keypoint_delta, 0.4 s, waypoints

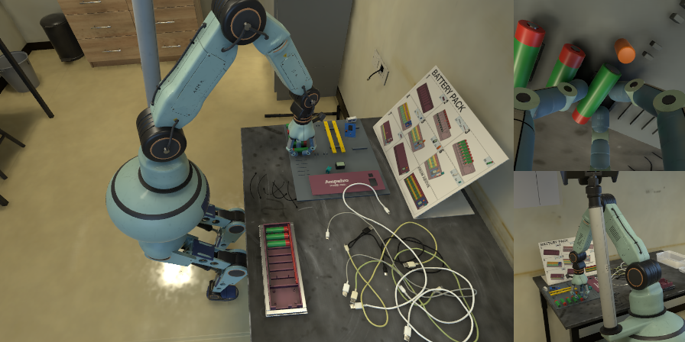R 118 858 803, 0 100 0, 6 0 -100, 22, tips 0 -21 145, 15 10 145, -15 10 145. Base. Camera 880, -4 77 64, 100 5 0

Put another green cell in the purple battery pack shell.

R498462493501500486502500516t500504499i498497499m502496499 B500500500
